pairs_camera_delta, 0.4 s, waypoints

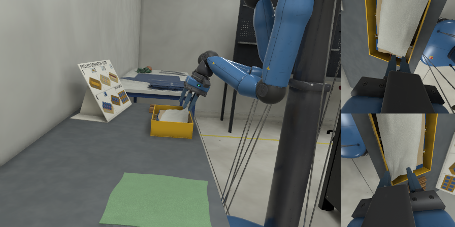R 77 -60 1403, -41 88 23, -91 -40 -11, 46. L 74 -29 1217, -41 88 22, 91 40 11, 14. Base. Camera 1193, 7 -97 -25

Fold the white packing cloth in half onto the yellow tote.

R: position x=-45 y=-19 z=-12 rotation rx=+0.1 ry=+2.5 rz=-7.9 | L: position x=-46 y=-4 z=-10 rotation rx=+0.1 ry=+2.0 rz=-7.8 grip=+13 | base forward=+0 left=+0 turn_left=+0.0
